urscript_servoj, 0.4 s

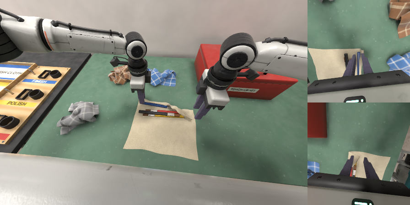R joints 91 43 -91 117 91 -90 -14, 391 -152 881, 0 0 -100, -100 2 0, 40. L joints 100 26 -108 96 98 -76 -18, 460 96 846, 0 0 -100, 100 7 0, 22. Torso joints 310. Base. Head 6 54. Camera 142 7 1269, 58 6 -81, 10 -99 0
servoj([1.5934, 0.7432, -1.5819, 2.0438, 1.5869, -1.5644, -0.2512]) # right
rq_move(176) # right
servoj([1.7434, 0.4480, -1.8892, 1.6782, 1.7069, -1.3187, -0.3153]) # left
rq_move(211) # left
set_torso([0.310])
set_base([0.000, 0.000, 0.0000])
set_head([0.1008, 0.9494])

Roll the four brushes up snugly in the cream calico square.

servoj([1.7259, 0.4449, -1.8964, 1.6721, 1.6909, -1.3051, -0.3153]) # left
set_base([0.000, 0.000, -0.0002])
